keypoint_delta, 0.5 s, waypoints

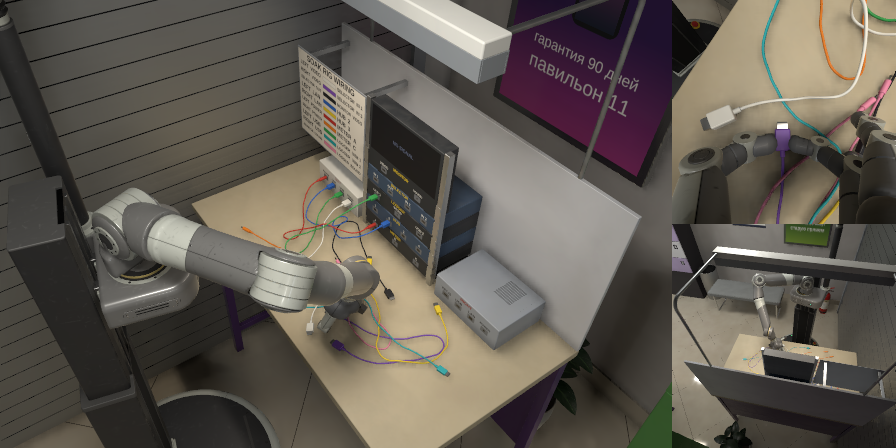R -13 1326 1047, -22 91 35, 52 -19 83, 13, tips 0 -20 158, 30 95 176, 0 16 160, -30 99 175. Camera 1338, 0 69 73, 100 0 0

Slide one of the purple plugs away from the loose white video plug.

R501500500492503491504499509t500495500i500526484m500507500r500525483
